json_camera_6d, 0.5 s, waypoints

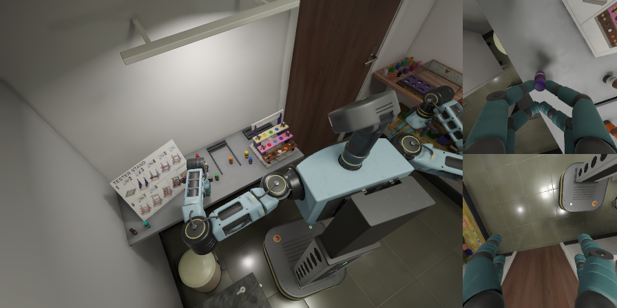R 773 -82 1030, 8 58 81, -96 27 -10, 112, tips 19 -66 131, 19 66 131, -19 66 131, -19 -66 131. L -124 176 1114, 8 58 81, -6 -81 59, 11, tips 19 14 130, 19 -13 130, -19 -6 128, -19 6 128. Base. Camera 1061, -8 -58 -81
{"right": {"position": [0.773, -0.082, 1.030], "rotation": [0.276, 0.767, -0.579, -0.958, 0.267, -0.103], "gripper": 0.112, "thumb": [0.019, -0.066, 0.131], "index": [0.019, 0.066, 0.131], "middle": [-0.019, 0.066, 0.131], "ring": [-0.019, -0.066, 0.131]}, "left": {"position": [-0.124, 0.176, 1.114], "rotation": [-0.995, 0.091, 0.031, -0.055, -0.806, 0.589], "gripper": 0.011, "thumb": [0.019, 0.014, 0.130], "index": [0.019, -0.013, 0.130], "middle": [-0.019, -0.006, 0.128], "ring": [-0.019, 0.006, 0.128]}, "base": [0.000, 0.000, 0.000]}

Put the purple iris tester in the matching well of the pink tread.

{"right": {"position": [0.773, -0.082, 1.030], "rotation": [0.276, 0.767, -0.579, -0.958, 0.266, -0.104], "gripper": 0.112, "thumb": [0.019, -0.066, 0.131], "index": [0.019, 0.066, 0.131], "middle": [-0.019, 0.066, 0.131], "ring": [-0.019, -0.066, 0.131]}, "left": {"position": [-0.018, 0.084, 1.111], "rotation": [-0.983, -0.095, 0.156, 0.168, -0.806, 0.567], "gripper": 0.000, "thumb": [0.019, 0.008, 0.128], "index": [0.019, -0.004, 0.127], "middle": [-0.019, -0.005, 0.127], "ring": [-0.019, 0.003, 0.127]}, "base": [0.000, 0.000, 0.000]}
